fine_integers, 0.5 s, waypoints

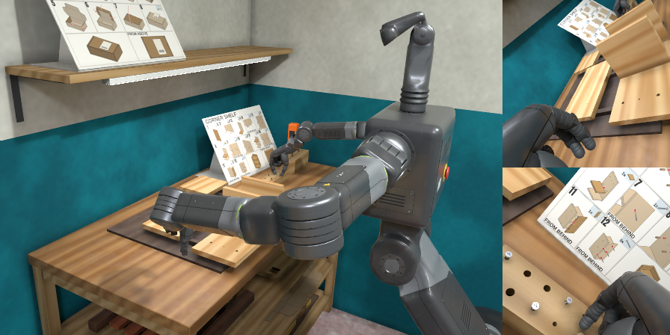R 571 -449 53, 0 0 -100, 100 0 0, 8, tips 15 30 124, 15 63 125, 6 44 74, -10 40 66, -21 39 60. L 405 393 164, 15 -21 -97, -55 79 -26, 39, tips 15 -20 124, 24 -74 125, 6 -74 125, -10 -40 65, -21 -39 59. Base. Camera -175 1117 689, 46 -82 -34, -87 -50 3
57060,-44919,5294,22153,22216,-6,825,1508,3020,12446,1516,6317,12542,635,4373,7422,-992,4008,6634,-2150,3909,6013,40526,39318,16368,-9087,28980,-3794,3855,1493,-2007,12420,2367,-7372,12481,604,-7351,12505,-958,-4045,6548,-2138,-3865,5930,0,0,0

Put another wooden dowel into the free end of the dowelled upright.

57107,-44852,5309,22205,22267,83,92,1510,3540,12447,1617,5797,12545,574,4373,7397,-1000,4045,6633,-2159,3902,5924,40516,39319,16373,-9089,28983,-3805,3832,1416,-2071,12417,2380,-7398,12483,585,-7424,12515,-963,-4044,6560,-2091,-3864,5888,-32,-63,-5
